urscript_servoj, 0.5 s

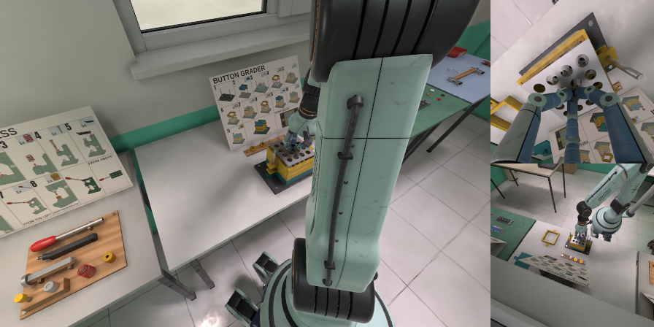R joints 61 8 118 20 46 -78, 210 -346 131, 11 -2 -99, 99 7 11, 6, tips 0 -8 145, 11 7 146, -10 6 146. Torso joints 186. Base. Camera 26 150 631, 41 -50 -77, -77 -63 0
servoj([1.0641, 0.1448, 2.0671, 0.3493, 0.8008, -1.3599])
rq_move(244)
set_thumb([0.000, -0.008, 0.145])
set_index([0.011, 0.007, 0.146])
set_middle([-0.010, 0.006, 0.146])
set_torso([0.186])
set_base([0.000, 0.000, 0.0000])

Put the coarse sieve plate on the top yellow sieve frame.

servoj([1.0753, 0.1561, 2.0690, 0.3618, 0.8043, -1.4065])
rq_move(197)
set_thumb([0.000, 0.017, 0.127])
set_index([-0.025, -0.011, 0.114])
set_middle([0.026, -0.013, 0.113])
